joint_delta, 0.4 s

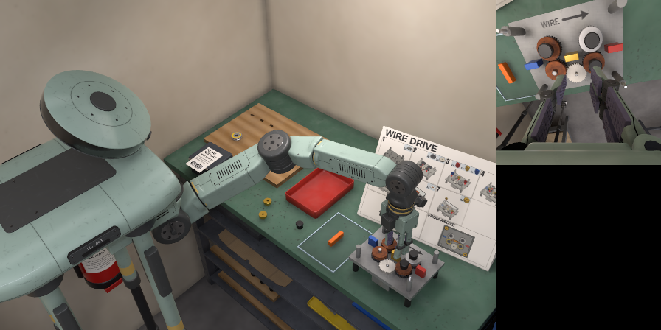R joints 14 109 92 63 72 97 -70, 651 -458 156, -1 1 -100, -14 -99 -1, 37. Torso joints 615. Camera -168 -1031 1335, 42 62 -66, 77 -63 -10

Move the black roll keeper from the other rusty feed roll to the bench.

R556478521430522487519500
